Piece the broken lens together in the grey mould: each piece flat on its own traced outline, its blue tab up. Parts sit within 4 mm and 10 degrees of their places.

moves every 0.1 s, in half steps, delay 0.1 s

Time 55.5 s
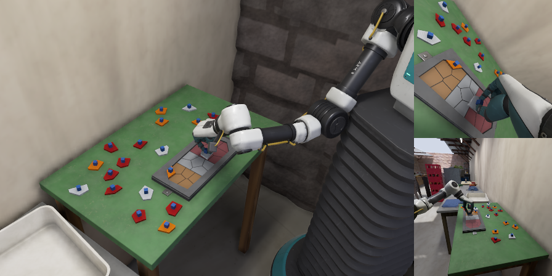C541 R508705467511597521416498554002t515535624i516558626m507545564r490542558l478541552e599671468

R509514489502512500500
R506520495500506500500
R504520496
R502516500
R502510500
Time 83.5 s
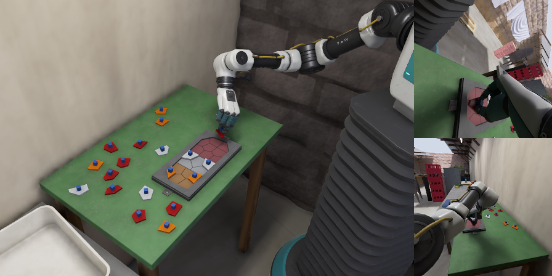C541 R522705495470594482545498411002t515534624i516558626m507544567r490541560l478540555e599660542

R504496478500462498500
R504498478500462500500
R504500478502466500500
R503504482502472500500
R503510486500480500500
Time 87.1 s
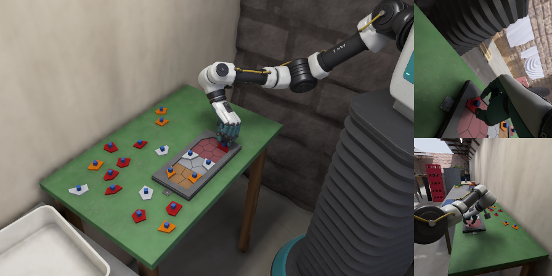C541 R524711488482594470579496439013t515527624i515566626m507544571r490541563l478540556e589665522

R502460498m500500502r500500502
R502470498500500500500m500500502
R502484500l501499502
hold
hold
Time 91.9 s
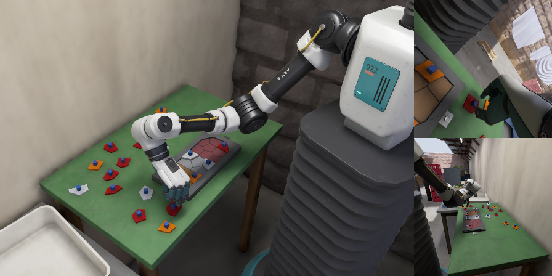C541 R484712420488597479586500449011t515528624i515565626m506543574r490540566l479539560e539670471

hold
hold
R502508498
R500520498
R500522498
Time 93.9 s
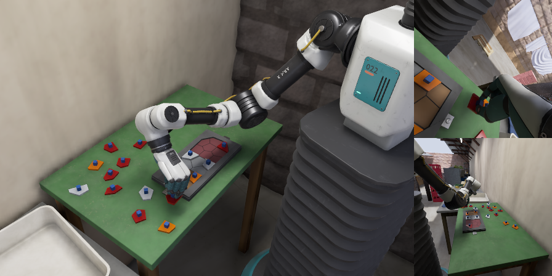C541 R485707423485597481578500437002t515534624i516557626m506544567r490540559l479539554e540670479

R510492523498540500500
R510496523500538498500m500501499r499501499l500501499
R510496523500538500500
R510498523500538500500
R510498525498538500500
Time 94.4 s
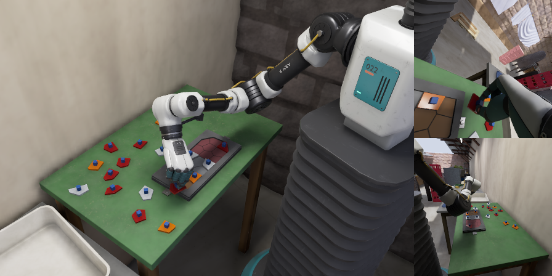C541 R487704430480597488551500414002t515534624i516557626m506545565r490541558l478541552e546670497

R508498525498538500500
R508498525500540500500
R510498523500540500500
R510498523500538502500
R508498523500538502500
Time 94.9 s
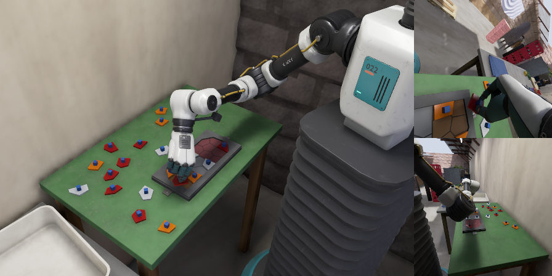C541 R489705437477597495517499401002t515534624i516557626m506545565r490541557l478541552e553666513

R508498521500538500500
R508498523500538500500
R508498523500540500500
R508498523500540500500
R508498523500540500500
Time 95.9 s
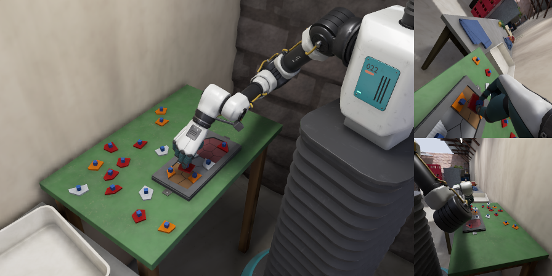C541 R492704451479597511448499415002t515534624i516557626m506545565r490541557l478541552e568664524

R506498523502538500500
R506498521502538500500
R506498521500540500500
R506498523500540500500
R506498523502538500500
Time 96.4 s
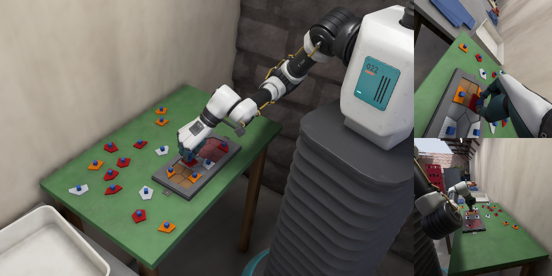C541 R494704458484597518421499438002t515534624i516557626m506545565r490541557l478541552e576669520

R506498523502538500500
R506498523502540500500
R506498523502538500500
R504498522500538500500
R504498522500538500500
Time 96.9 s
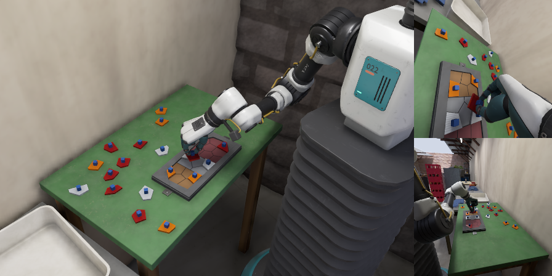C541 R496704465492597522405499470002t515534624i516557626m506545565r490541557l478541552e581674514

R506500525502540500500
R506498525502540500500
R506498523502540500500
R506498523502538500500
R506498523500538500500
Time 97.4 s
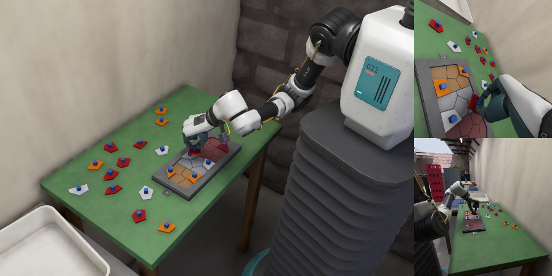C541 R498704472500597524400498506002t515534624i516557626m506545565r490541557l478541552e583677508

R504498524500538500500
R504498524502538500500
R506496525502538500500
R506498523500538500500
R504500520500534500500
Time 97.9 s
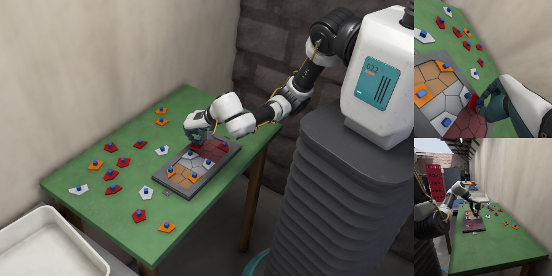C541 R499705479508597523408498540002t515534624i516557626m506545565r490541557l478541552e580678505

R505504516502528500500
R503510510502520500500
R503516506500514500500
R502520502
R502520498
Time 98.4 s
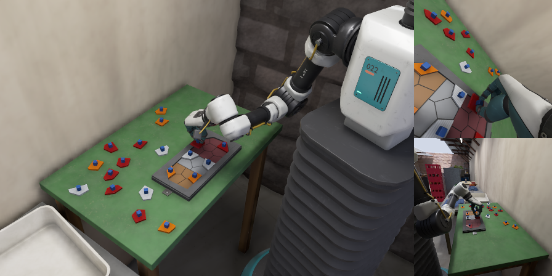C541 R501707483513597520420498560002t515534624i516557626m506545565r490541557l478541552e578678504

R500516498
R500512498
hold
hold
hold
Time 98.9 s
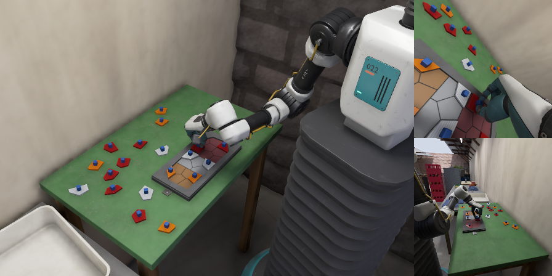C541 R501711483513597520421498561002t515534624i516557626m506545565r490541557l478541552e580679503

hold
hold
R498498496
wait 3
R500500498500502498500
R500502498500504498500
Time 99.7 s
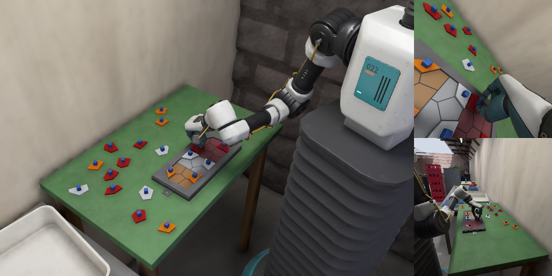C541 R500712483513597520421498561002t515534624i516557626m506545565r490541557l478541552e579679503

R500506498
R500506498
R498506498
R496504498
hold
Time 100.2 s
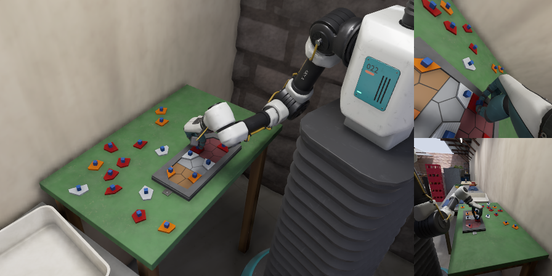C541 R500714483514597520422499562002t515534624i516557626m506545565r490541557l478541552e579679502

R498498496
hold
R500498498
R500498498
hold
Rt501506498i501496498r500501500
R500498498t500502500i500498500
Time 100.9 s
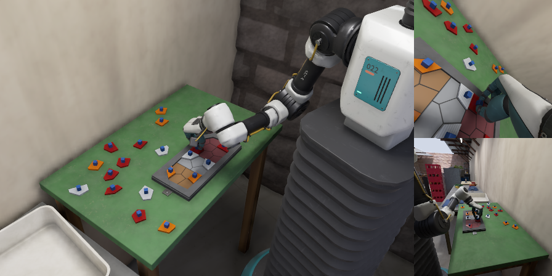C541 R500714483514597520422499562002t515534624i516557626m506545565r490542557l478541552e579680502

R500500498t500499500i500501500r500499500
R500498498t500496500i500503500r500499500
R500494498t500495500i499505500
R500484498t500494500i499508500m500500502r500500502l500499503
R498474498t500498500i499506500m500497504r500501504
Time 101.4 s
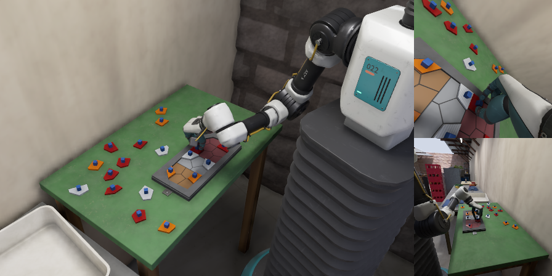C541 R500714483514597520422499562009t515529624i516561626m506545565r490541558l478541552e579679502

R490470499m500498505r500499505
R474472502498498502500i500501500m500500503r500499504l500500502
R447478508496494504500m500500503r500499504
R423484514492492505500i500499500m500500502r500500502l500500502
R406488516489490507500m500500502r500500502
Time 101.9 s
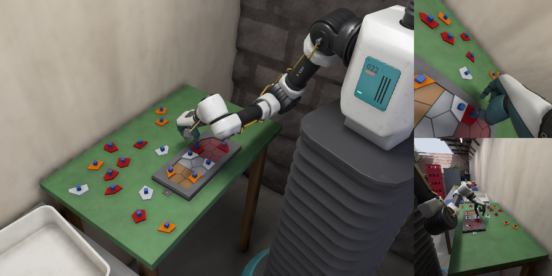C541 R491708485512598518420499560011t515528624i515566626m507543570r490540564l478540556e572677506

R402492516489490507500m500500502l500500502
R400496516489490507500m500500502r500500501l501500501
R400496516489490507500l501500501
R405496514489490507500m500501502
R413498513492490505500l500499501
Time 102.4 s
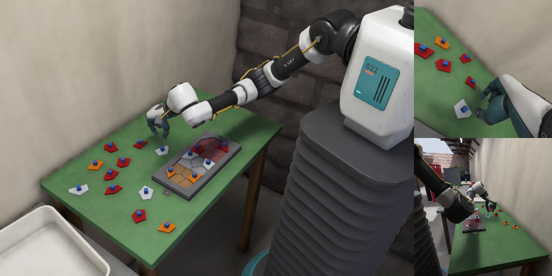C541 R465707489506599509415500553011t515528624i515565626m507542573r490540566l479540558e555667512

R427500512494492505500
R445502510494494505500
R465506505
R482510503498498502500
R494514500
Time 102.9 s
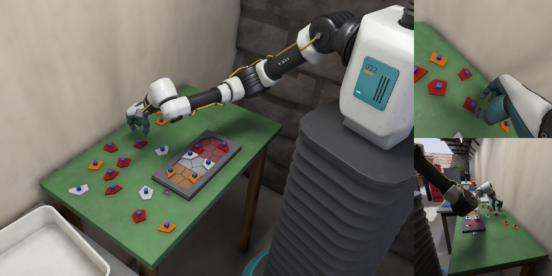C541 R449708492502600503412501548011t515528624i515565626m507543574r490540566l478539559e546664508

R500516498
R502514498
R502510498
R502504498
hold
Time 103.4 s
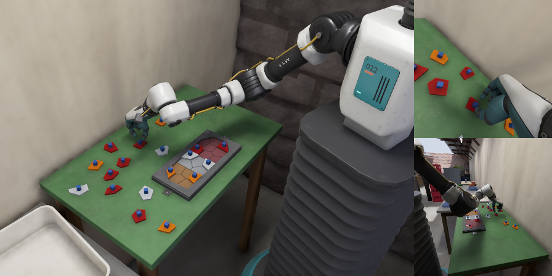C541 R449713492502600503412500548011t515528624i515565626m507543574r490540566l478539559e546666506

hold
R502508498
R504518498
R504522498500500502500
R502516500t500505500i500494500
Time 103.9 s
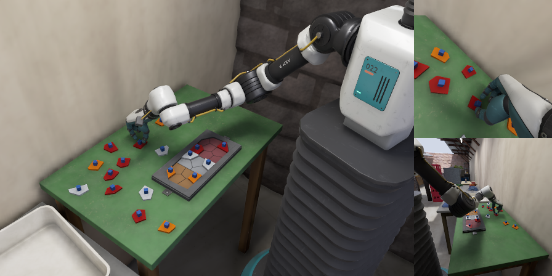C541 R449715491502600503412500548011t515528624i515565626m507543574r490540566l478539559e547667505

R502508500
R502502498t500505500i501493500
R502500498t500504500
Rt500502500i500496499
Rt501506498i501493497m500500498r500500498l501500499
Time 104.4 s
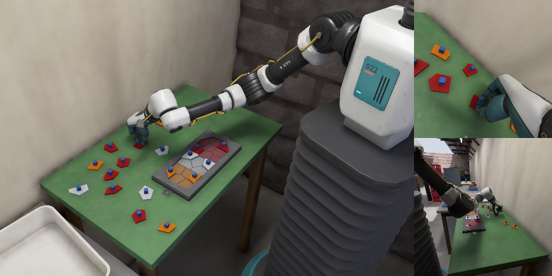C541 R449718492501600503412500548003t515533625i516559626m507543574r490540566l478539559e548668504

Rt501507498i501492497m500500497r500500497l501500497
R500494498t501508498i501492498m500500497
R502482498m500500497r500500497l501500497
R504466498m500500497r500500497
R514450495m500500497l500500498
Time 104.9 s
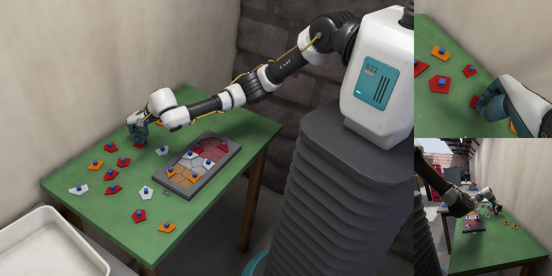C541 R449716491501600503412500548001t515534624i516557626m507544570r490540562l479539556e547667504

R531440491500502500500m500500497r500500497l500501498
R560450483500504500500
R586464475500506500500m500500497r500501498l500501498
R605482469500508500500
R609492465500508500500
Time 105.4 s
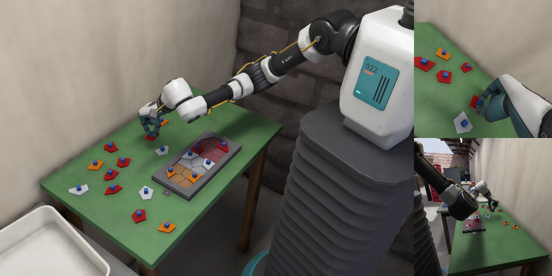C541 R463705488501600503414499550001t515534624i516557626m507544566r490540559l479540553e552663515

R613498463500508498500m500501499r500501499l500501500
R611500463502508498500
R611500465502508500500
R611500465500508500500
R605498467500508500500
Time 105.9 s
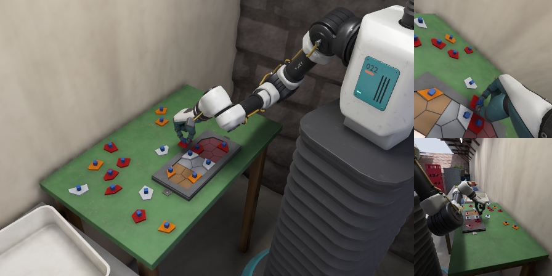C541 R492704479500600504418498557002t515534624i516557626m507545565r490541558l478541552e571671515

R599500468502506498500
R581502473502506498500
R562506479
R537512485500502500500
R521520492500502500500t500506498i501494498r500501500
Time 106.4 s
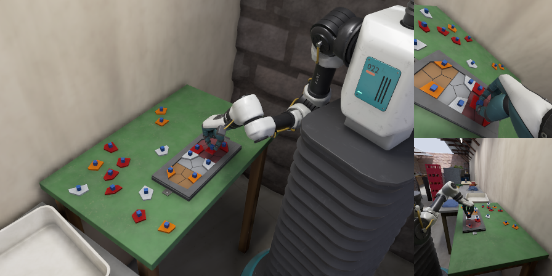C541 R514705473500600504421498561002t515534624i516557626m507545565r490541558l478541552e596681498

R508522495t500502499i500498499
R502522496t500501500i500499500r500499500
R500516496t500501500r500499500
R500512496t501504499i501495499m499499509r500498508l501498507
Rt501508498i502491497m499499506r500499505l501498505
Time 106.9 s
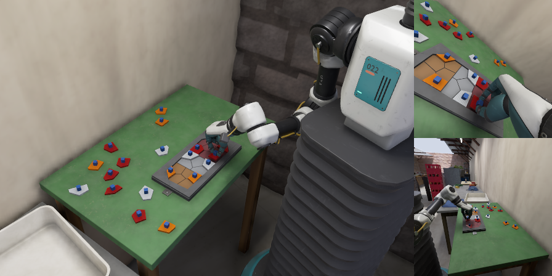C541 R515711472500600504421498561003t515533625i516558626m507545565r490541558l478541553e602681495

Rt501506498i501494497m500500502r499501502l500499502
Rt500505499i500495498r499501498l500500498
Rt500507498i500494498m500500498r500501498
R498498498t501508498i501493498m500500498r500501498l500501498
R498500500498502500500i501492498m500500497r500501497l500501498
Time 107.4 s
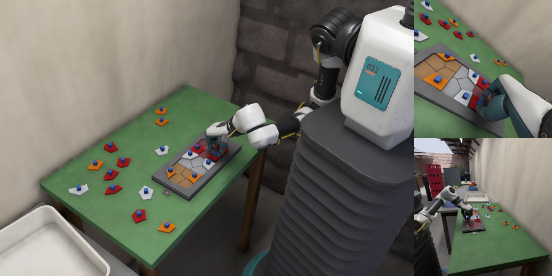C541 R515711472500600504421498561002t515534624i516557626m506544569r490541561l479540555e603681494

R498504500498504500500m500500497l500501498
R498508500m500500497r500501498l500501498
R498508498
R500506494t501506498i501494498
R501502492i501495498m500500501l501499500
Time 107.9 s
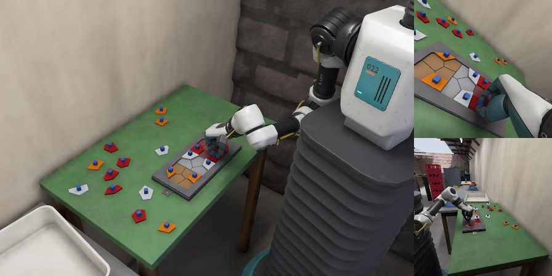C541 R515713473500600503422498563002t515534624i516557626m506544565r490543558l478542553e602681496

R501500492t501505499m500500502r500499501l501499501
R500500494t501507498i501494498
Rt501508498i501493498
Rm500500499r500500499
Ri501492497l500501499
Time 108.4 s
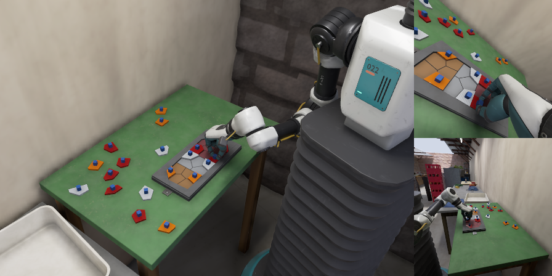C541 R515714472500600503422498563002t515534624i516557626m507544567r490542559l479541553e603681494

Rm500500498r500501499
R500498498t500506498i501494498m500500499
Rt500502500i500498500m500500501r500500501l500499500
R500500498t500499500i500501500m500500501l500499501
Rt500497500i500503500r500499500
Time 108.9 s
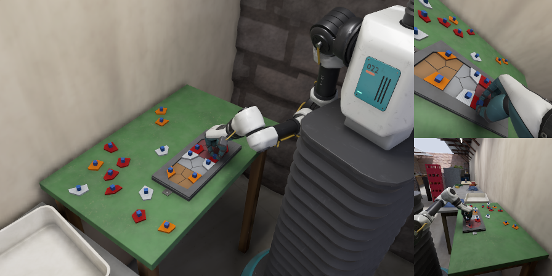C541 R515714472500600503422498563003t515533625i516557626m507544566r490542558l478541553e603681494

R500494498t500495500i499505500
R500482498t500494500i499509500m500500502r500499503l500500502
R498470496t500497500i499506500m500501504r500499505
R488466495498498500500m500499506
R472470496498496500500t500501500r500500504l500500502
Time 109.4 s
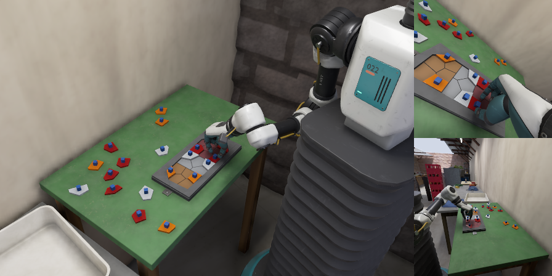C541 R515710472500600503422498563013t515527624i515566626m507545569r490540562l478540555e602681494

R442476493496492502500m500499504
R416482493494488503500
R400488492494486505500i500499500r500500501l500500502
R394494491492484505500
R395496489492484505500l501499502
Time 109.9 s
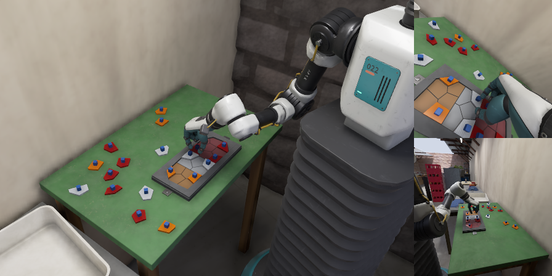C541 R496706470498600498416499555011t515528625i515566626m507543574r490541565l478540558e583680503

R395496489492484505500
R393496489492484505500l501499501
R394496491492484505500
R392496491492482505500
R392498491490482505500
